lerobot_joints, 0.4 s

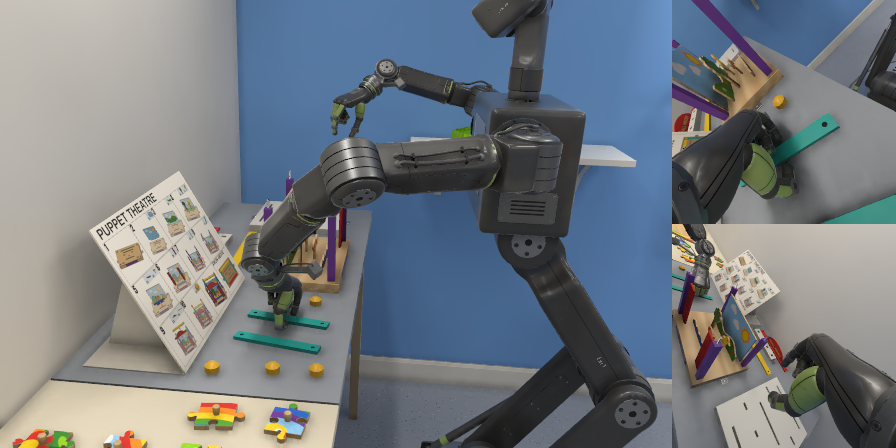R joints 95 95 -81 93 126 -65 -46, 422 -459 1100, 21 18 -96, 74 62 27, 26, tips 16 18 124, 15 75 126, 7 43 74, -10 41 66, -21 39 60. L joints 93 28 -137 76 -19 40 80, 472 124 795, -1 0 -100, 18 98 0, 22, tips 16 -21 106, 17 -72 107, 6 -44 74, -10 -40 66, -22 -39 59. Torso joints 429. Base. Camera 260 1255 1413, 10 -94 -32, -99 -11 2
{"right_j1.pos": 95.4, "right_j2.pos": 95.4, "right_j3.pos": -81.4, "right_j4.pos": 93.5, "right_j5.pos": 126.3, "right_j6.pos": -64.7, "right_j7.pos": -45.7, "right_grip.pos": 28, "right_thumb_x.pos": 15.6, "right_thumb_y.pos": 17.9, "right_thumb_z.pos": 124.1, "right_index_x.pos": 15.2, "right_index_y.pos": 75.4, "right_index_z.pos": 125.6, "right_middle_x.pos": 6.5, "right_middle_y.pos": 43.2, "right_middle_z.pos": 73.8, "right_ring_x.pos": -10.1, "right_ring_y.pos": 40.8, "right_ring_z.pos": 65.8, "right_little_x.pos": -21.1, "right_little_y.pos": 38.7, "right_little_z.pos": 59.5, "left_j1.pos": 92.5, "left_j2.pos": 27.6, "left_j3.pos": -136.7, "left_j4.pos": 76.1, "left_j5.pos": -19.0, "left_j6.pos": 39.9, "left_j7.pos": 79.8, "left_grip.pos": 23, "left_thumb_x.pos": 16.4, "left_thumb_y.pos": -20.6, "left_thumb_z.pos": 106.1, "left_index_x.pos": 16.7, "left_index_y.pos": -72.2, "left_index_z.pos": 106.8, "left_middle_x.pos": 6.2, "left_middle_y.pos": -43.5, "left_middle_z.pos": 74.4, "left_ring_x.pos": -9.7, "left_ring_y.pos": -40.3, "left_ring_z.pos": 65.7, "left_little_x.pos": -21.5, "left_little_y.pos": -39.4, "left_little_z.pos": 59.4, "t1.pos": 429.5, "forward.pos": 0.0, "left.pos": 0.0, "turn_left.pos": 0.0}

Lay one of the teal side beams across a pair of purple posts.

{"right_j1.pos": 95.4, "right_j2.pos": 95.4, "right_j3.pos": -81.3, "right_j4.pos": 93.5, "right_j5.pos": 126.2, "right_j6.pos": -64.7, "right_j7.pos": -45.6, "right_grip.pos": 27, "right_thumb_x.pos": 15.3, "right_thumb_y.pos": 17.5, "right_thumb_z.pos": 124.2, "right_index_x.pos": 15.2, "right_index_y.pos": 75.3, "right_index_z.pos": 125.6, "right_middle_x.pos": 5.8, "right_middle_y.pos": 43.4, "right_middle_z.pos": 73.3, "right_ring_x.pos": -10.1, "right_ring_y.pos": 40.8, "right_ring_z.pos": 65.6, "right_little_x.pos": -20.7, "right_little_y.pos": 38.8, "right_little_z.pos": 59.5, "left_j1.pos": 92.3, "left_j2.pos": 27.6, "left_j3.pos": -136.7, "left_j4.pos": 75.9, "left_j5.pos": -19.0, "left_j6.pos": 39.9, "left_j7.pos": 79.7, "left_grip.pos": 14, "left_thumb_x.pos": 17.4, "left_thumb_y.pos": -25.6, "left_thumb_z.pos": 106.1, "left_index_x.pos": 17.0, "left_index_y.pos": -65.1, "left_index_z.pos": 107.1, "left_middle_x.pos": 6.0, "left_middle_y.pos": -43.6, "left_middle_z.pos": 73.9, "left_ring_x.pos": -9.8, "left_ring_y.pos": -41.0, "left_ring_z.pos": 65.2, "left_little_x.pos": -21.4, "left_little_y.pos": -39.5, "left_little_z.pos": 59.4, "t1.pos": 429.4, "forward.pos": 0.1, "left.pos": -0.1, "turn_left.pos": 0.0}
